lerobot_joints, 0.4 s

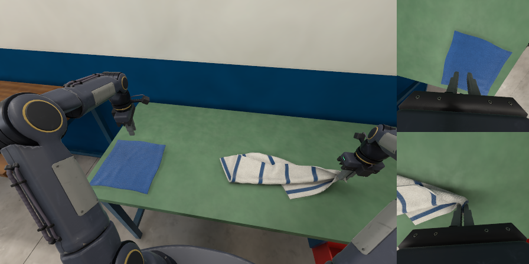R joints 22 36 -11 73 -12 62 -26, 496 -485 896, 0 0 -100, 0 -100 0, 4. L joints 18 30 8 73 -24 74 -81, 522 378 983, 0 0 -100, -97 -25 0, 20. Torso joints 485. Base. Camera 53 13 1501, 69 12 -71, 17 -99 0
{"right_j1.pos": 22.1, "right_j2.pos": 36.1, "right_j3.pos": -11.1, "right_j4.pos": 72.6, "right_j5.pos": -11.9, "right_j6.pos": 61.7, "right_j7.pos": -26.1, "right_grip.pos": 4, "left_j1.pos": 18.0, "left_j2.pos": 30.1, "left_j3.pos": 7.6, "left_j4.pos": 73.3, "left_j5.pos": -24.3, "left_j6.pos": 74.1, "left_j7.pos": -80.6, "left_grip.pos": 18, "t1.pos": 485.0, "forward.pos": 0.0, "left.pos": 0.0, "turn_left.pos": 0.0}

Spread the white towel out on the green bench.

{"right_j1.pos": 23.7, "right_j2.pos": 37.0, "right_j3.pos": -11.1, "right_j4.pos": 70.3, "right_j5.pos": -11.6, "right_j6.pos": 62.4, "right_j7.pos": -28.0, "right_grip.pos": 0, "left_j1.pos": 18.0, "left_j2.pos": 30.1, "left_j3.pos": 7.6, "left_j4.pos": 73.3, "left_j5.pos": -24.3, "left_j6.pos": 74.1, "left_j7.pos": -80.6, "left_grip.pos": 18, "t1.pos": 485.0, "forward.pos": 0.0, "left.pos": 0.0, "turn_left.pos": 0.0}
